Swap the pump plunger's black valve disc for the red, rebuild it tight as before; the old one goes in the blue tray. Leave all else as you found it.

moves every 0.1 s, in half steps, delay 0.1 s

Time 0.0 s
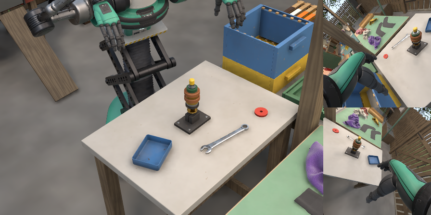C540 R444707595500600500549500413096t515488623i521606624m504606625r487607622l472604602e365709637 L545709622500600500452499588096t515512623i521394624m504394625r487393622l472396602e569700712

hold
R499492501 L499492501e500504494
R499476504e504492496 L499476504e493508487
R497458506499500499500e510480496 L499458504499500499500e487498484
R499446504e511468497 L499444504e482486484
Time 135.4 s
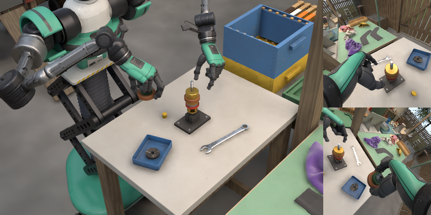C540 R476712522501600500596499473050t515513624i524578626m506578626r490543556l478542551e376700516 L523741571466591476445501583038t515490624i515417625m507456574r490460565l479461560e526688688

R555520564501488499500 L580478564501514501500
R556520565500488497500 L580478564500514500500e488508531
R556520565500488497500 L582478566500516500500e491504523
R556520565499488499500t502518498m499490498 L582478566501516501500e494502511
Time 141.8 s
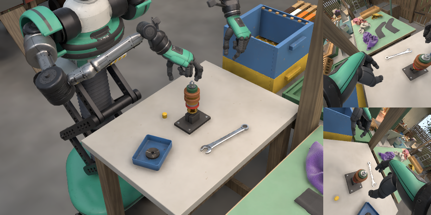C540 R502722552504600501600496492070t515504624i524589626m507589625r490540566l479539560e402703521 L545728589474596486432493573013t515473625i515434625m507456574r490460566l478461559e522688697

R434476427500514503500 L411490430517442489500
R435476429500514503500 L410490429518442487500
R435474426500514503500 L410490429517442486500e483422334
R434474425500514503500 L413496429516444487500e464436333
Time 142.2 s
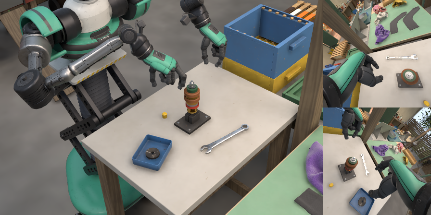C540 R488717537503600501598497481070t515504624i524589626m507589625r490540566l479539560e387701517 L527726575489599491408493537013t515473625i515434625m507456574r490460566l478461559e525673673

R435474426500514503500 L421504437516450490500e453460344
R437476427500512503500 L445528459511466494500e463488388
R440476430500512503500 L473546481506484497500
R451480445499512501500 L493550496
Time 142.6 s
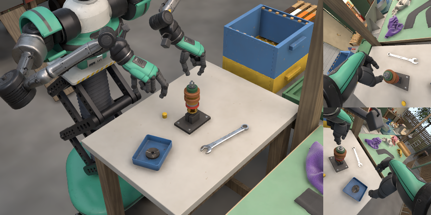C540 R474712521502600501596499472070t515504624i524589626m507589625r490540566l479539560e374700516 L511728563499600499400499503013t515473625i515434625m507456574r490460566l478461559e517664643

R465484462499508501500 L500542500
R479492479 L501526501
R490496490 L500510500
R499498499500502500500
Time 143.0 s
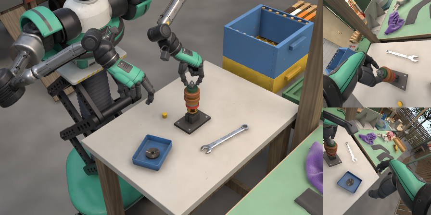C540 R466709512501600500594499466070t515504624i524589626m507589625r490540566l479539560e366699517 L511736562500600500400500501013t515473625i515434625m507456574r490460566l478461559e517667639

hold
R501500501
hold
hold
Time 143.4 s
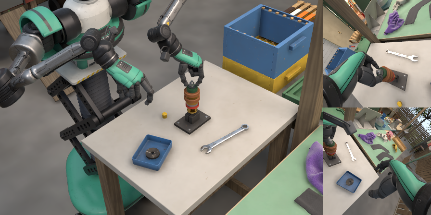C540 R466709511501600500594499465070t515504624i524589626m507589625r490540566l479539560e366699517 L511737562499600500400499501013t515473625i515434625m507456574r490460566l478461559e517667639

L500500500
L493500510
L480500525
L474500514
L482500473
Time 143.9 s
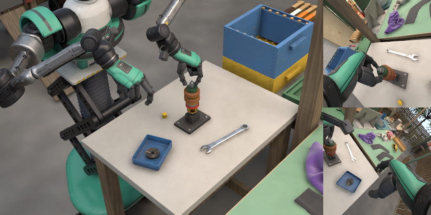C540 R466709511501600500594499465070t515504624i524589626m507589625r490540566l479539560e366699517 L509737564500600500400500501013t515473625i515433625m507456574r490460566l478461559e518667640

L505500451i500501500e483504460
L531500455i501506500e492502480
L545500492i501507499
L539498534499500499500i500502500
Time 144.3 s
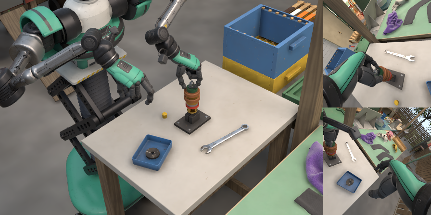C540 R466709511501600500594499465070t515504624i524589626m507589625r490540566l479539560e366699517 L510737558499600501400499501014t515473625i515432626m507457574r490460566l478461559e515668635

L511498557
L474498551
L457500522t493494499
L455500477t497496499e480492463
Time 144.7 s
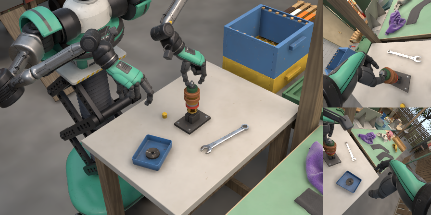C540 R466709511501600500594499465070t515504624i524589626m507589625r490540566l479539560e366699517 L512737566500600500400500501016t518476625i515434626m507457574r490460566l478461559e519667643

L479502450
L516500445t499500500
L538500468
L547500513
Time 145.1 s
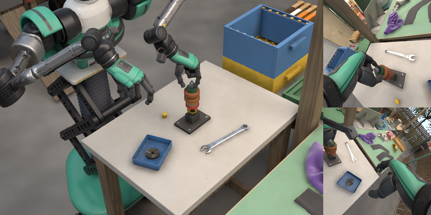C540 R466709511501600500594499466070t515504624i524589626m507589625r490540566l479539560e367699517 L509737559500600500400500501014t515472624i515431626m507456574r490460566l478461559e515667636

L529498547
L495498558e514490545
L467500541t494495499e500486517
L452500503t494493498
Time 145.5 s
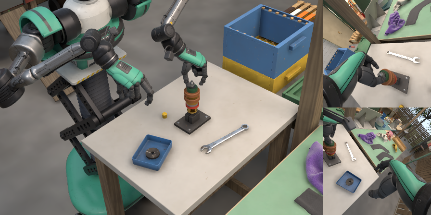C540 R465709511501600500594499465070t515504624i524589626m507589625r490540566l479539560e366699517 L513737564500600500400500501018t520479626i515434626m507456574r490460566l478461559e518667642

L463500466t499498499
L493502445
L524500451i501503499
L545502483i501507498
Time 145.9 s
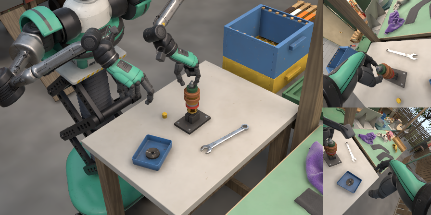C540 R466708512501600500594499466070t515504624i524589626m507589625r490540566l479539560e367699517 L508737561500600500400500500015t515472624i514428627m507456574r490460566l478461559e516667637

L544500524i500502499
L518498555e517492548
L483500554e508486537
L456500532t494495500i500499501
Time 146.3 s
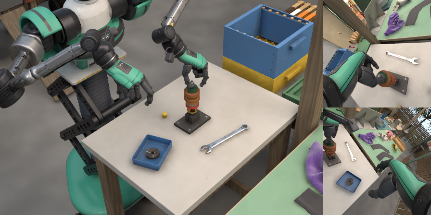C540 R465709511501600501594499465070t515504624i524589626m507589625r490540566l479539560e366699517 L514737562500600499400500501017t523478625i515434625m507456574r490460566l478461559e518668641

L453498490t495495500
L473500453t499499500
L507502445
L537502461i501507499
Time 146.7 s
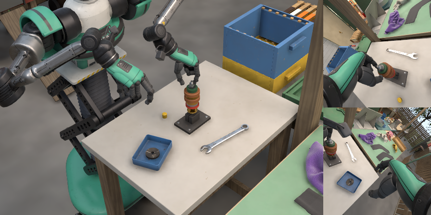C540 R466708512501600500594499466070t515504624i524589626m507589625r490540566l479539560e367699517 L507737563500600500400500500015t515472625i514428627m507456574r490460566l478461559e516667638

L547500499
L535498541i500502499e517492545
L504498555
L470500549i500499500
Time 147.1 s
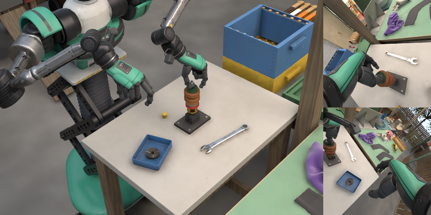C540 R466709511501600501594499465070t515504624i524589626m507589625r490540566l479539560e366699517 L514737560500600500400500501016t520476625i515434625m507456574r490460566l478461559e518668639

L455500517t493493499
L458500471
L485502448
L520500446
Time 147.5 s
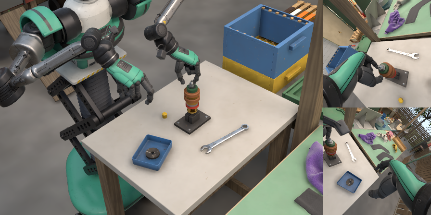C540 R466708512501600500594499466070t515504624i524589626m507589625r490540566l479539560e366699517 L507737564500600500400500501013t515473624i514432626m507456574r490460566l478461559e517667639

L541500473t500501500i501508499
L547500519e514498531
L527500550i500501500
L490498558
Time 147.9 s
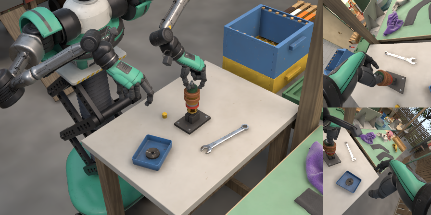C540 R466709511501600501594499465070t515504624i524589626m507589625r490540566l479539560e366699517 L514738559500600500400500501013t516473624i515434625m507457574r490460566l478461559e517668638

L462500538t494495499
L452500497t494493499
L466500463t499498500
L500500443e480504455
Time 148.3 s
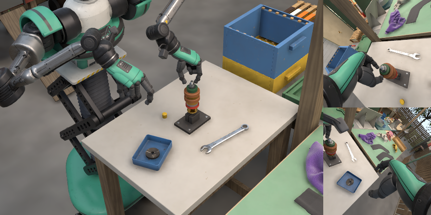C540 R466708512501600500594499466070t515504624i524589626m507589625r490540566l479539560e366699517 L508737566500600499400500501013t516473624i515434626m507457574r490460566l478461559e518667641

L527500454e490504476
L547502490i501507499e507504510
L541498530i500502500
L512498558
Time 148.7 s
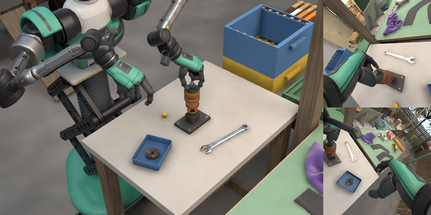C540 R466709511501600500594499465070t515504624i524589626m507589625r490540566l479539560e366699517 L512738558500600501400500501013t515473625i515433626m507457574r490460566l478461559e516668636

L478500552
L455502525t493494499
L455500483t496496499
L478500449t499499500
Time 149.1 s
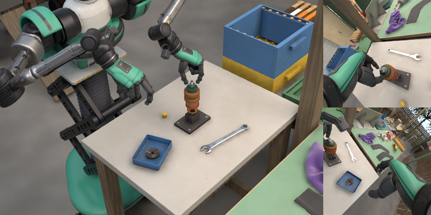C540 R466708511501600500594499466070t515504624i524589626m507589625r490540566l479539560e366699517 L510737566500600499400500501013t516473625i515434626m507457574r490460566l478461559e518667642

L503500455t499500500e485500467
L517502489i501507498
L520500517i501506498
L513498518
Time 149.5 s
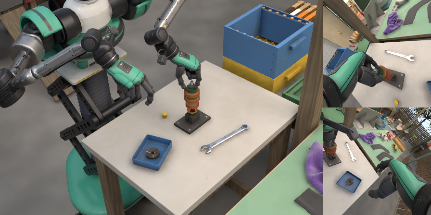C540 R466709511501600500594499465070t515504624i524589626m507589625r490540566l479539560e366699517 L509738560500600500400500501013t515472625i515433626m507457574r490460566l478461559e516667637

L506498509
Li500499501
hold
hold
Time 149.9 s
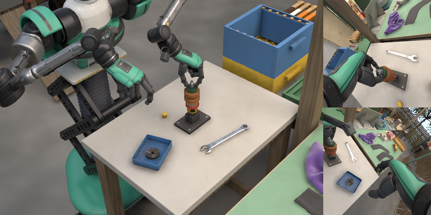C540 R466708511501600500594499465070t515504624i524589626m507589625r490540566l479539560e366699517 L511738562500600500400500501012t515472625i515435625m507456574r490460566l478461559e517667639

hold
L487500518
L474500528
L476498496
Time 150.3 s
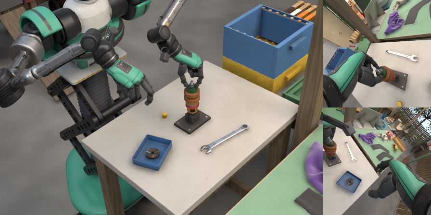C540 R466709511501600500594499465070t515504624i524589626m507589625r490540566l479539560e366699517 L510738563500600500400500501012t515472625i515434626m507456574r490460566l478461559e517667640

L490500456
L519500451i500503499
L541500468i501508499e500506494
L544500513i500504499e513500527
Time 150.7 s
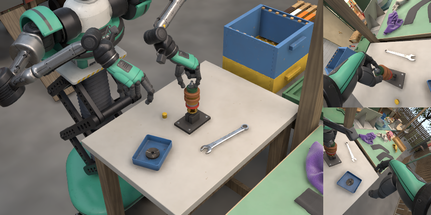C540 R466709511501600500594499466070t515504624i524589626m507589625r490540566l479539560e366699517 L509738559500600500400500501014t515472625i515431626m507456574r490460566l478461559e516668636

L527498550i500501500e518492550
L493498555
L463502542t494496499i500499500
L455500500t494493498
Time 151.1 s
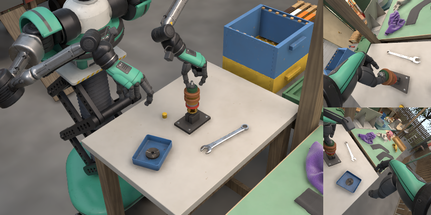C540 R465709511501600500594499465070t515504624i524589626m507589625r490540566l479539560e366699517 L513738564500600500400500501017t520478625i515434625m507457574r490460566l478461559e518667642

L465498459t499498499
L499500445t499500500
L527500451e490504476
L544500490i501507499
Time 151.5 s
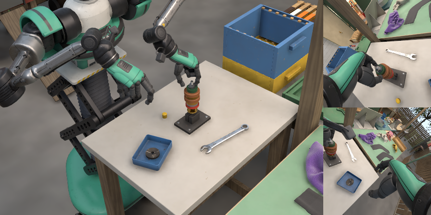C540 R466708511501600500594499466070t515504624i524589626m507589625r490540566l479539560e367699517 L508737561500600500400500501014t515472624i514428626m507456574r490460566l478461559e516668636

L542498531i500502500
L514498554
L480500554
L457502525t493493499
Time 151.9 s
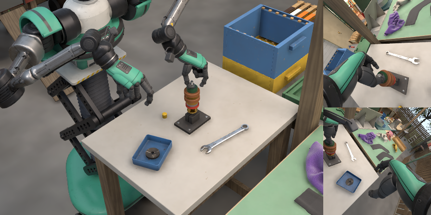C540 R465709511501600500594499465070t515504624i524589626m507589625r490540566l479539560e366699517 L514737562500600499400500501018t522479625i515434625m507457574r490460566l478461559e518668641

L453500484t497496499e482494465
L478500452t500499500e478498452
L509500443e483504460
L536502465
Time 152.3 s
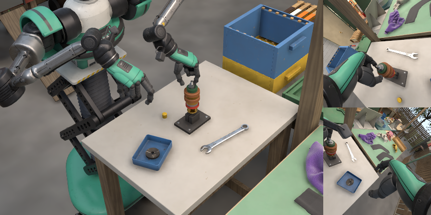C540 R466708512501600500594499466070t515504624i524589626m507589625r490540566l479539560e367699517 L507737563501600500400501500015t514472624i514428626m507456574r490460566l478461559e516667638

L549500505i501505499
L534498543i500501500
L501498558
L470500544
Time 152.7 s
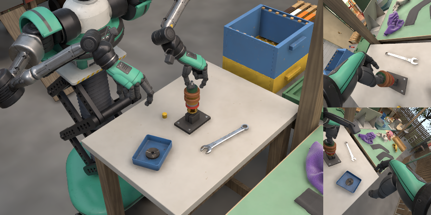C540 R466709511501600501594499465070t515504624i524589626m507589625r490540566l479539560e366699517 L514738561500600500400500501016t520476625i515434625m507457574r490460566l478461559e518668640

L453500512t493493499
L462500470e479494459
L488502445t500499500e476498450
L522500451
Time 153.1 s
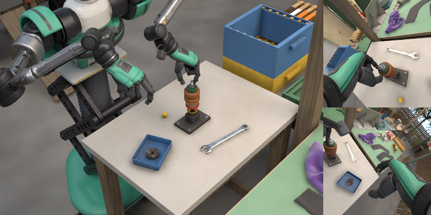C540 R466708512501600500594499466070t515504624i524589626m507589625r490540566l479539560e366699517 L507738564500600500400500501013t515472625i514432626m507456574r490460566l478461559e517667639

L544502476i501507499
L544500521
L522498554i500501500
L486498554
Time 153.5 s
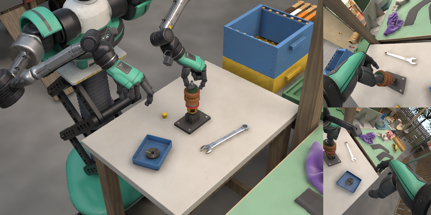C540 R466709511501600501594499465070t515504624i524589626m507589625r490540566l479539560e366699517 L514738559500600500400500501013t517473625i515434626m507457574r490460566l478461559e517668638

L460502537t493495499
L455500494t494494499e485492473
L468500456t498499499e476496450
L503500446t499500500e482502459
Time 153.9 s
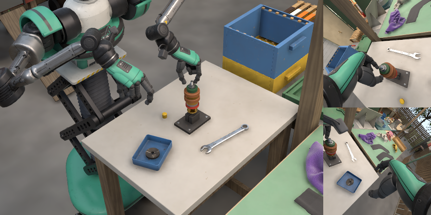C540 R466708512501600500594499466070t515504624i524589626m507589625r490540566l479539560e366699517 L508738566500600500400500501012t516473625i515434626m507457574r490460566l478461559e517667641

L533502454
L545502495i501507498
L539498537i500501499
L508496557
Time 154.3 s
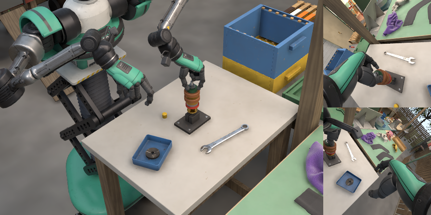C540 R466709511501600500594499465070t515504624i524589626m507589625r490540566l479539560e366699517 L512738558500600501400500501012t514473625i515434626m507457574r490460566l478461559e516668636

L476500552
L456502518t493493499
L455500477t497496499e480492463
L482500450t499499499e476498450
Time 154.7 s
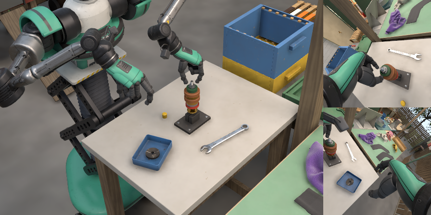C540 R466708512501600500594499466070t515504624i524589626m507589625r490540566l479539560e366699517 L509738566500600499400500501013t515473625i515434625m507456574r490460566l478461559e518667642

L513500445e486508463
L538500471t500501500i501508499e503508497
L548500512e515504527
L528498545i500501500e521496550
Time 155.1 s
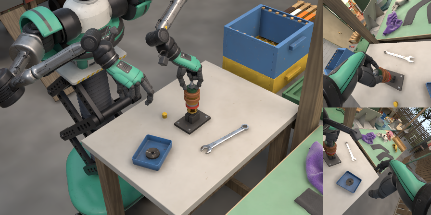C540 R466709511501600500594499465070t515504624i524589626m507589625r490540566l479539560e366699517 L511738558500600501400500501012t514472624i515433625m507457574r490460566l478461559e516668635

L495498558e515494544
L467500541t495494499e503492517
L452500503
L463500463t500498500
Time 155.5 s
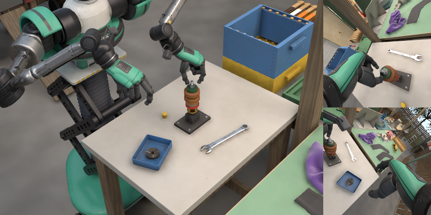C540 R466708511501600500594499466070t515504624i524589626m507589625r490540566l479539560e366699517 L511738566500600500400500501014t515474625i515434625m507457574r490460566l478461559e518667643

L490500445
L512500469t501501500
L520500509i501509499
L518498521
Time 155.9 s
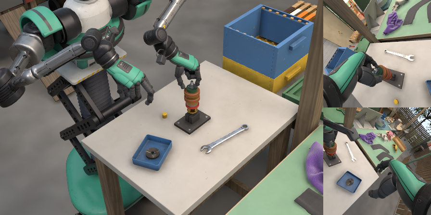C540 R466709511501600500594499465070t515504624i524589626m507589625r490540566l479539560e366699517 L508738559500600500400500501013t515472624i515432625m507457574r490460566l478461559e516668636

L511498514
Li500499500
hold
L499500499
